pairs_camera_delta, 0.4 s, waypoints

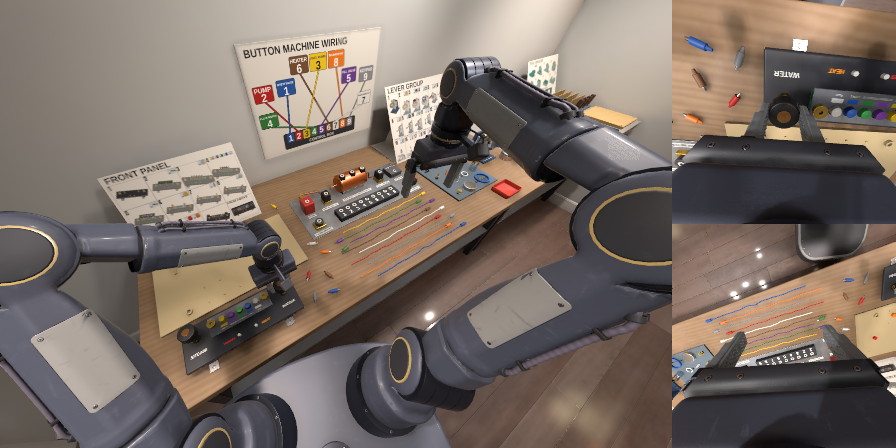R 222 -90 543, 0 66 75, -95 23 -20, 110. L -166 179 664, 0 65 76, -85 40 -35, 41. Base. Camera 705, 0 -66 -75

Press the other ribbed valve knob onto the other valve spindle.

R: position x=-1 y=-1 z=+0 | L: position x=-1 y=-1 z=-1 rotation rx=-0.2 ry=+0.6 rz=+0.4 grip=-10 | base forward=+0 left=+0 turn_left=+0.0
